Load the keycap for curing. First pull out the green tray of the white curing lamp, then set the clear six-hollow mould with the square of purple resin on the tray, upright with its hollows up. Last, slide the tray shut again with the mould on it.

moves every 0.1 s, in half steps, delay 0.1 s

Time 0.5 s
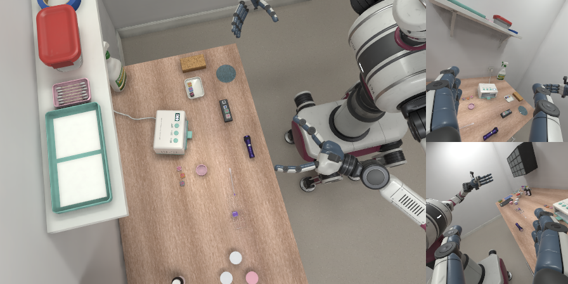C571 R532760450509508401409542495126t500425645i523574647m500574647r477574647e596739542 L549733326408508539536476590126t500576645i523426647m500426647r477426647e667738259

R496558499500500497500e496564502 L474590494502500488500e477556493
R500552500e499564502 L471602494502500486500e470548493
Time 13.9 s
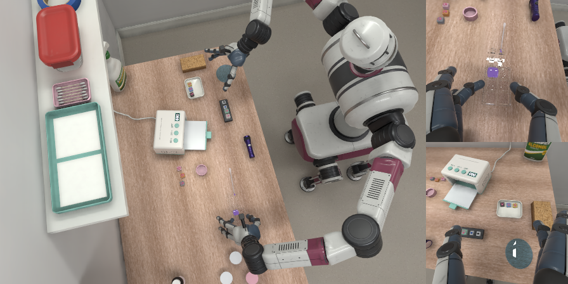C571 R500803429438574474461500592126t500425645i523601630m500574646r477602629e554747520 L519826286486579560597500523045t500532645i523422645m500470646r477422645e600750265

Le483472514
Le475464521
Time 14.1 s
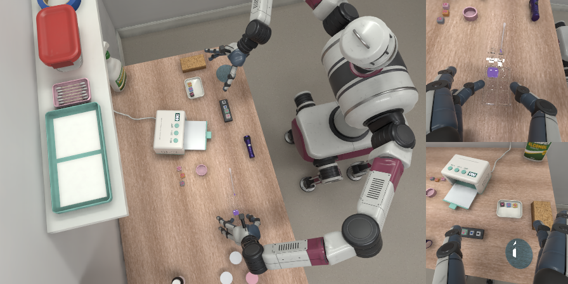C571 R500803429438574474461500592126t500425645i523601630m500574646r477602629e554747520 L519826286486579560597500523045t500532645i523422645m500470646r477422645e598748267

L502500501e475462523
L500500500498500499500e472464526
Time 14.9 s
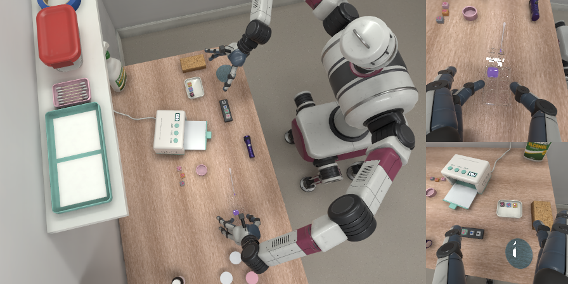C571 R500803429439574474461500592126t500425645i523601630m500574646r477602629e554747520 L519826286486579560597500523045t500532645i523422645m500470646r477422645e586735280

L497498513500490500500e489480519
L491500529500480500500
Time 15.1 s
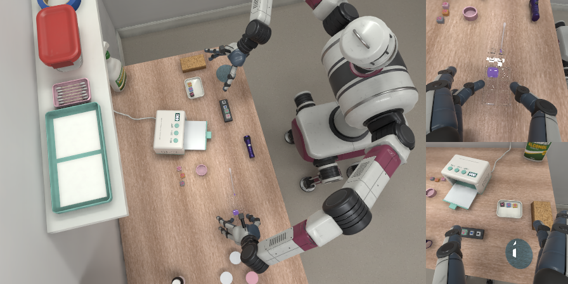C571 R500803429438574474461500592126t500425645i523601630m500574646r477602629e554747520 L519826286485579560597500525045t500532645i523422645m500470646r477422645e585733282

L484498550500470500500
L477496570500466500500
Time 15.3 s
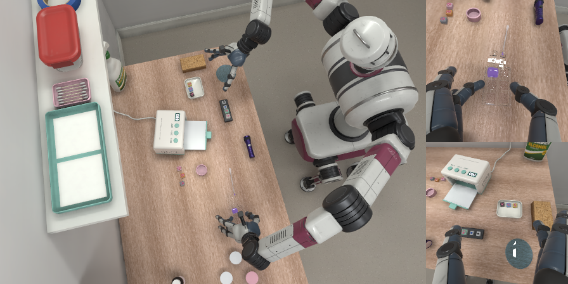C571 R500803429438574474461500592126t500425645i523601630m500574646r477602629e554747520 L518826290480579558594500533045t500532645i523422645m500470646r477422645e585729283

L472494586500464500500
L466496592500464500500
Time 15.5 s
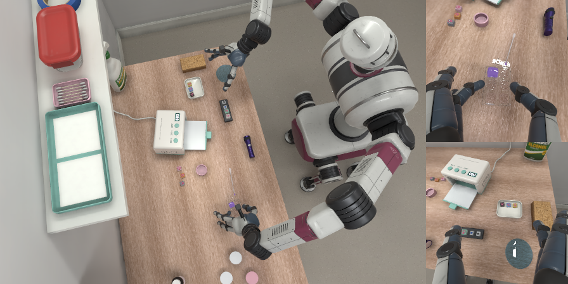C571 R500803429438574474461500592126t500425645i523601630m500574646r477602629e554747520 L515825298473579555589500545045t500532645i523422645m500470646r477422645e586724286

L464498595500462500500
L462498594500462500500
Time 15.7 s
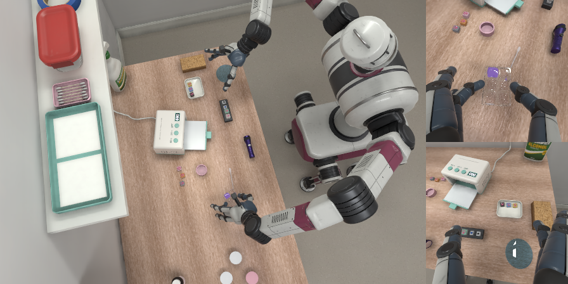C571 R500803429438574474461500592126t500425645i523601630m500574646r477602629e554747520 L511825308466579551582499557045t500532645i523422645m500470646r477422645e585721289

L460498594500464500500
L458500596499464502500
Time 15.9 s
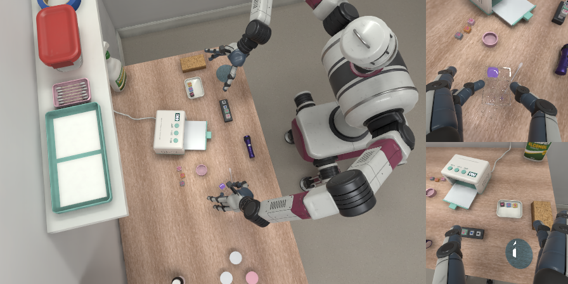C571 R500803429438574474461500592126t500425645i523601630m500574646r477602629e554747520 L507825318459579545574499568045t500532645i523422645m500470646r477422645e582719294

L455500596499464502500
L454500595500464500500
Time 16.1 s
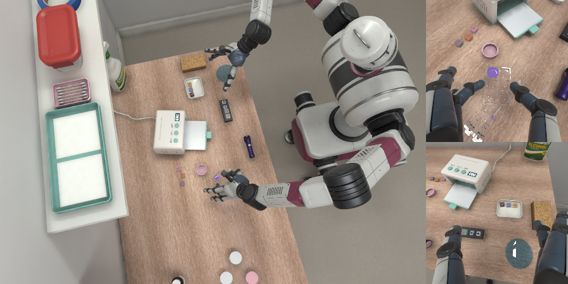C571 R500803429438574474461500592126t500425645i523601630m500574646r477602629e554747520 L501825330452579537561500579045t500532645i523422645m500470646r477422645e579719298

L451500595500462500500
L450498596502462501500
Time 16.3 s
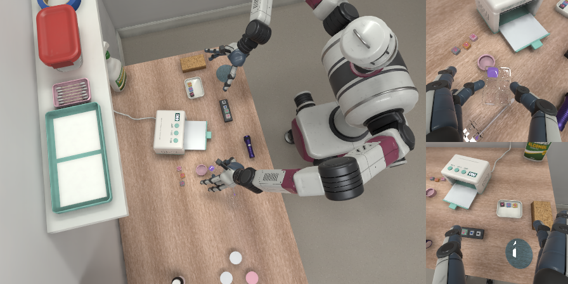C571 R500803429438574474461500592126t500425645i523601630m500574646r477602629e554747520 L497825338449579532553500585045t500532645i523422645m500470646r477422645e575719304

L449498598500464503500e457520563
L445498595499464502500e456520580
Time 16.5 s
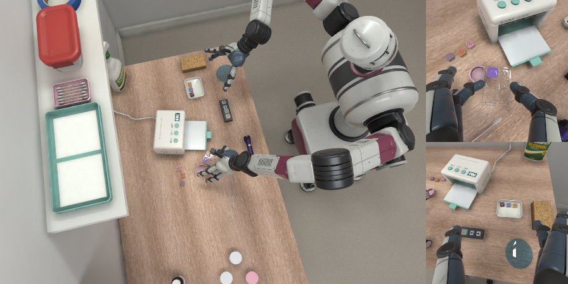C571 R500803429438574474461500592126t500425645i523601630m500574646r477602629e554747520 L491825348445579525541499591045t500532645i523422645m500470646r477422645e570721312

L445500593500464500500e460516597
L449500585502464501500e466516605
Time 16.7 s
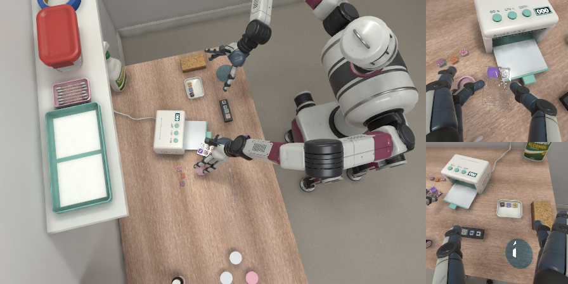C571 R500803429438574474461500592126t500425645i523601630m500574646r477602629e554747520 L484825360441580515525500597045t500532645i523422645m500470646r477422645e566722322

R500500500 L455506572500466503500e471526593
L464514558499472502500e475538560
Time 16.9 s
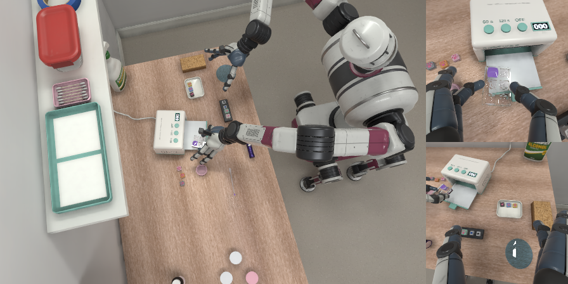C571 R500803429438574474461500592126t500425645i523601630m500574646r477602629e554747520 L481826366440579510515500599045t500532645i523422645m500470646r477422645e563724333

L474524541499482502500
L484526525
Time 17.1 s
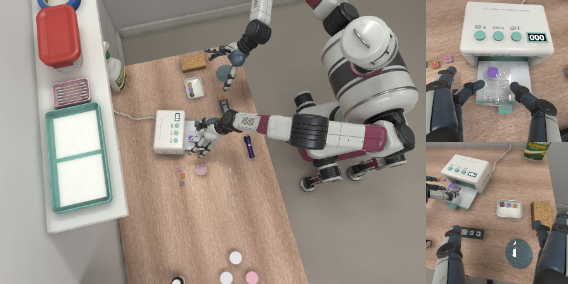C571 R500803429438574474461500592126t500425645i523601630m500574646r477602629e554747520 L477828372440580504506500600045t500532645i523422645m500470646r477422645e561729337

L491522511502498501500
L497518503
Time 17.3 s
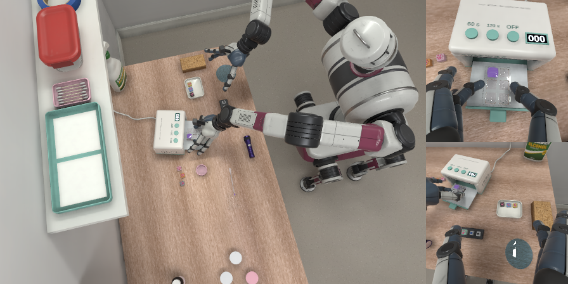C571 R500803429438574474461500592126t500425645i523601630m500574646r477602629e554747520 L476831374439579502504500600045t500532645i523422645m500470646r477422645e559732339

L498512499
L500508500t500494499m500510498
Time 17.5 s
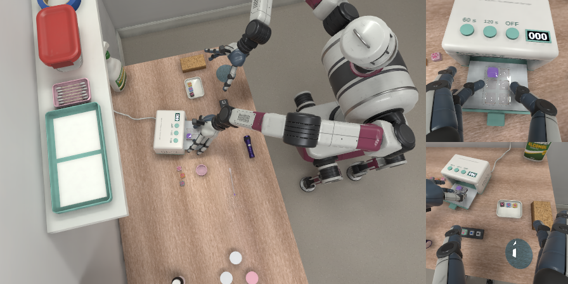C571 R500803429438574474461500592126t500425645i523601630m500574646r477602629e554747520 L476832374439579503504500600045t500532645i523422645m500470646r477422645e559733339

L500504500t500499500m500501500
Lt500501500m500499500
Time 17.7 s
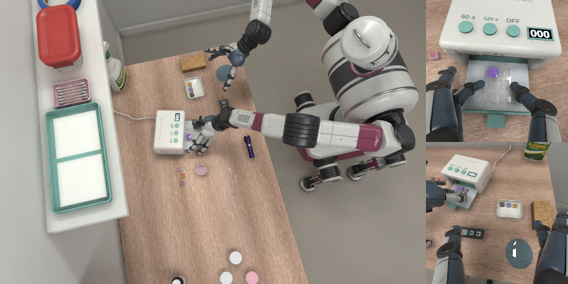C571 R500803429438574474461500592126t500425645i523601630m500574646r477602629e554747520 L476833374439579503504500600045t500533645i523422645m500470646r477422645e559733339

Lt500503500m500498500
Lt500504500m500497500
